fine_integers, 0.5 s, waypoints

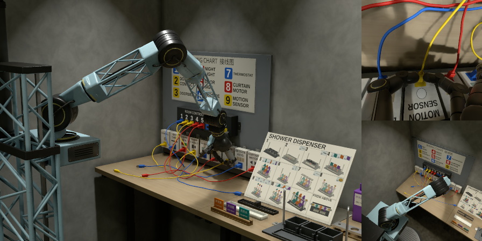R 833 -203 71, 42 15 -89, 2 99 17, 7, tips 0 -18 157, 30 125 156, 0 12 160, -30 125 156. Base. Camera -884 -1633 700, 69 70 -18, 71 -70 0
83286,-20281,7071,732,26989,2252,678,0,-1767,15730,3034,12516,15595,0,1241,15971,-3034,12508,15596,0,0,0

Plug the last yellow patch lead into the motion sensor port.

84449,-20347,6846,629,27011,2294,0,0,-948,15342,3034,12616,15495,0,1,15371,-3034,12170,16038,7,-5,2
